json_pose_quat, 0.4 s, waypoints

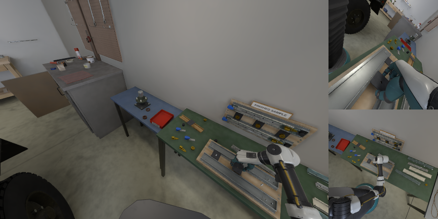R 425 -342 46, 0 0 -100, 31 95 0, 28, tips 15 17 124, 15 74 125, 6 45 63, -10 43 56, -22 42 51. Base. Camera 75 12 698, 75 16 -64, 20 -98 0
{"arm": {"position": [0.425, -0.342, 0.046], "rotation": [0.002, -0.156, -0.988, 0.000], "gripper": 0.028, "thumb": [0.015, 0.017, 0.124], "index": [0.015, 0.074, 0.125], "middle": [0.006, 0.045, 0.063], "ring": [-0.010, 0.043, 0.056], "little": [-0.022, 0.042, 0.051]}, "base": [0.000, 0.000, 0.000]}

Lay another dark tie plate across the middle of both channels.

{"arm": {"position": [0.425, -0.342, 0.033], "gripper": 0.012, "thumb": [0.016, 0.031, 0.122], "index": [0.016, 0.061, 0.123], "ring": [-0.011, 0.043, 0.056], "little": [-0.021, 0.042, 0.051]}, "base": [0.000, 0.000, -0.001]}
